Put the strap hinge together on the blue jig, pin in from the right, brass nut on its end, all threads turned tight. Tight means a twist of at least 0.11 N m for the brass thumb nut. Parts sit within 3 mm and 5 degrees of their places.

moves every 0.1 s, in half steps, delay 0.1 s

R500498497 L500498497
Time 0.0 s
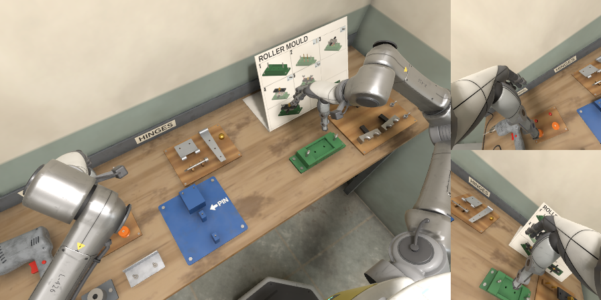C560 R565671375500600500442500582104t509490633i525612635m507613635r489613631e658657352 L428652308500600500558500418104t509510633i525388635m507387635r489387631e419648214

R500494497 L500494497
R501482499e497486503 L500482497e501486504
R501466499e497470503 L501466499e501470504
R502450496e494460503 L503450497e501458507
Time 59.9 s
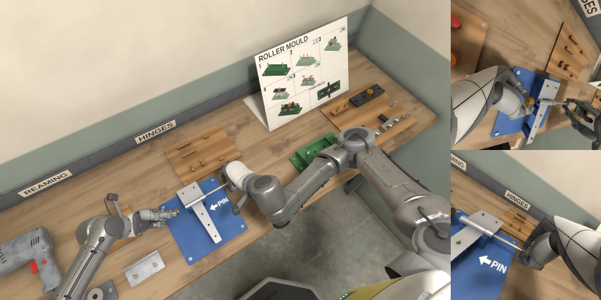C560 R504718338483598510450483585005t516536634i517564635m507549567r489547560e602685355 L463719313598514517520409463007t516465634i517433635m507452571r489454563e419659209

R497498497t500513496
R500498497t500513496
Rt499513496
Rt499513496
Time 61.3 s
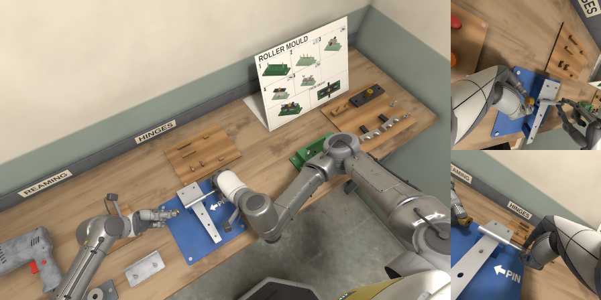C560 R496718333475594523452467581005t516536634i517564635m507549567r489547560e592689351 L463719313598514517520409463007t516465634i517433635m507452571r489454563e419659209

R479500481511500509500t499513496
R484500485508500506500t499513496
R488498490t499513496
R493498493t499513496
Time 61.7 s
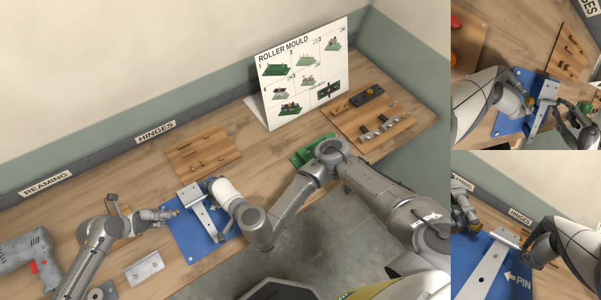C560 R490718329470590530454458578005t516536634i517564635m507549567r489547560e587692348 L463719313598514517520409463007t516465634i517433635m507452571r489454563e419659209

Rt499513496
Rt499513496
R501498499t499513496
Rt499513496
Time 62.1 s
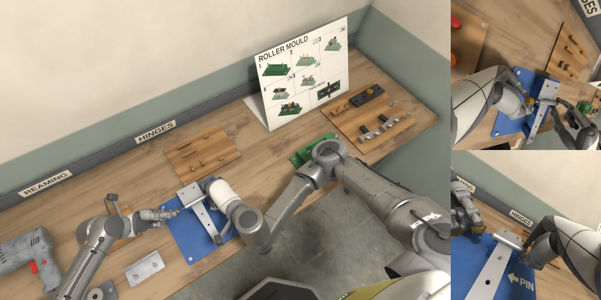C560 R489718328470590531454458578005t516536634i517564635m507549567r489547560e585692347 L463719313598514517520409463007t516465634i517433635m507452571r489454563e419659209

Rt499513496
Rt499513496
Rt499513496 L506498500
Rt499513496 L507496502500500503500
Rt499513496 L510496505497500506500
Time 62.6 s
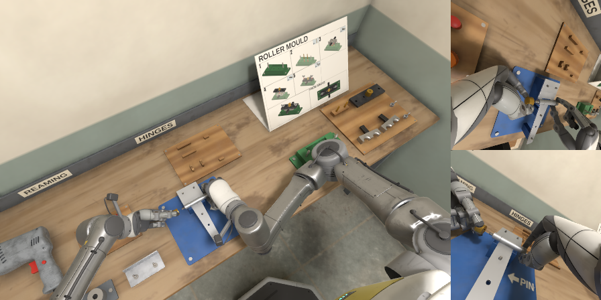C560 R489718328470590531454458578005t516536634i517564635m507549567r489547560e585692347 L463719313598514517520409463007t516465634i517433635m507452571r489454563e419659209

Rt499513496 L511496506496500507500
Rt499513496 L514496506497500506500
Rt499513496 L514496506
Rt499513496 L513498505499500501500
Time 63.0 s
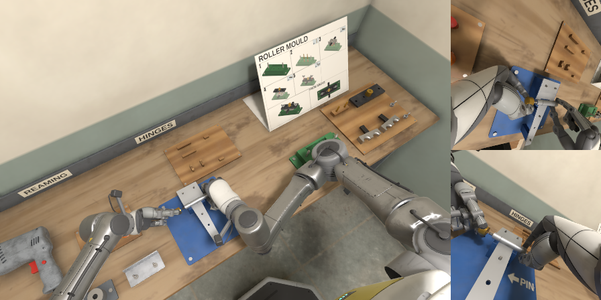C560 R489718328470590531454458578005t516536634i517564635m507549567r489547560e585692347 L465719314597518517523409465007t516465634i517433635m507452571r489454563e419657211

Rt499513496 L511498503
Rt499513496 L508498503
Rt499513496
Rt499513496
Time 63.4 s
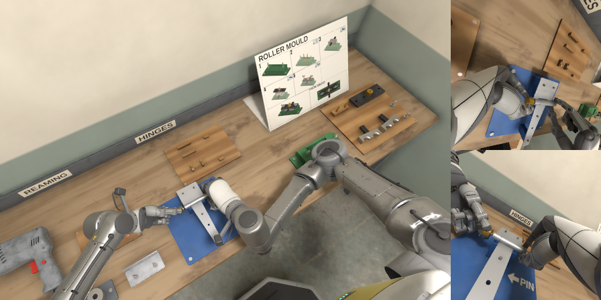C560 R489718328470590531454458578005t516536634i517564635m507549567r489547560e585692347 L467719315597519516523409465007t516465634i517433635m507452571r489454563e419657212

Rt499513496
Rt499513496
Rt499513496 L504498499
Rt499513496 L507498502
Rt499513496 L508498503506500503500
Rt499513496 L507496502514500509500
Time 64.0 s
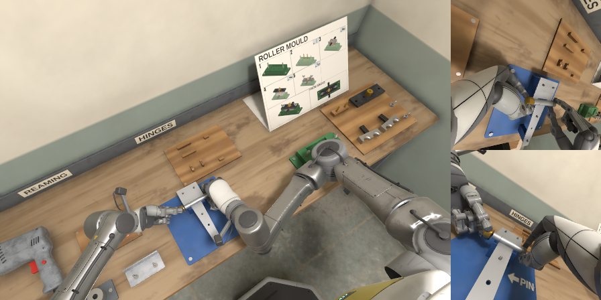C560 R489718328470590531454458578005t516536634i517564635m507549567r489547560e585692347 L467719316597519517524409465007t516465634i517433635m507452571r489454563e419657213

Rt499513496 L507496499522500515500
Rt499513496 L507496499528500518500t502491498i501508498m500500499r500500499
Rt499513496 L504496499532500519500t502492498i501507498
Rt499513496 L504496499532498519500t502491498i501508498r500500498e498496477
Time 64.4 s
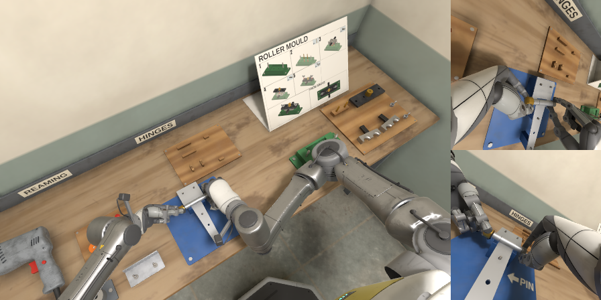C560 R489718328470590531454458578005t516536634i517564635m507549567r489547560e585692347 L467719316594526520533420451006t516465634i516433636m507452570r489454563e419657209

Rt499513496e498492504 L506496497532498519500t502489497i502510497m500499499
Rt499513496 L506496497532500519500t502488497i502511497m500499498r500499499
Rt499513496 L506498497531500518500t502487496i502513496r500499499
Rt499513496 L503498497529498517500t502486495i502514495
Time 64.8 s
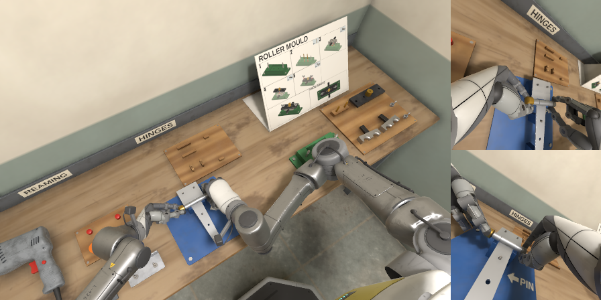C560 R489718328470590531454458578005t516536634i517564635m507549567r489547560e585691348 L467719316590535527543438434006t516465634i517433636m507451569r489454561e418656203

Rt499513496 L503496497521498511500t502485495
Rt499513496 L499498496510500505500
Rt499513496 Lt502488497i502512497
Rt499513496 L497498497t502490497i502511497
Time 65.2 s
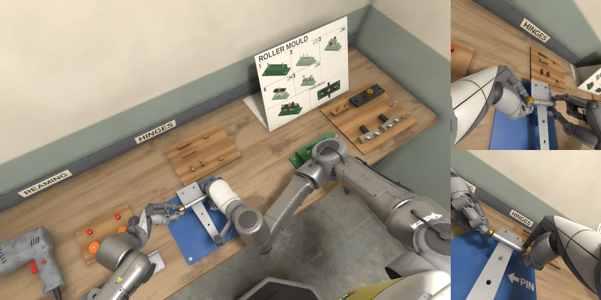C560 R489718328470590531454458578005t516536634i517564635m507549567r489547560e585691348 L467719315587537531547450427006t516464634i517433635m507451568r489453560e419659198

Rt499513496 Lt502488497i502512497
Rt499513496 Lt502487496i502514496
Rt499513496 Lt502486496i502515495
Rt500522492i504480492m500500501r500499501 Lt501493498i501508498
Rt502532486i506470486 Lt500501500i501500500
Rt502533485i505469485 Li500499500
